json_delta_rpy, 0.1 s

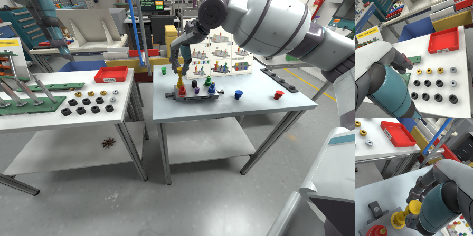R 675 -416 120, 0 1 -100, 100 4 0, 18, tips 21 38 153, 33 76 155, 9 76 154. L 768 -45 265, 0 0 -100, -100 0 0, 119, tips 22 14 152, 30 -130 154, 6 -130 154. Base. Camera 239 -51 381, 55 -44 -71, -62 -78 0

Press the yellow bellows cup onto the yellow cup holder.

{"right": {"position": {"x": -0.5, "y": -0.1, "z": -3.1}, "grip": 0.03}}
